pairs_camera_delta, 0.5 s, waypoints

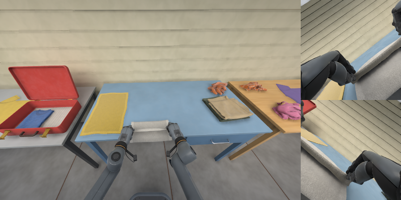R 124 198 701, -14 14 98, -16 -98 12, 0, tips 16 39 124, 24 51 125, 6 52 126, -13 47 121. L -124 212 685, 9 12 99, -10 99 -11, 0, tips 16 -35 124, 24 -51 125, 6 -52 126, -13 -48 121. Base. Head 0 43. Camera 1508, 0 -73 -68

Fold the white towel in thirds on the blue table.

R: position x=+0 y=+24 z=-4 rotation rx=-0.1 ry=+0.1 rz=+0.0 grip=+1 thumb thumb_x=+5 thumb_y=+30 thumb_z=-14 index index_x=-1 index_y=-18 index_z=-8 middle middle_x=+0 middle_y=-11 middle_z=-6 ring ring_x=+0 ring_y=+1 ring_z=+0 | L: position x=+2 y=+24 z=-3 rotation rx=+0.0 ry=+0.0 rz=-0.1 thumb thumb_x=+5 thumb_y=-31 thumb_z=-14 index index_x=-2 index_y=+20 index_z=-9 middle middle_x=+0 middle_y=+13 middle_z=-7 ring ring_x=+0 ring_y=-1 ring_z=+0 | base forward=+0 left=+0 turn_left=+0.0
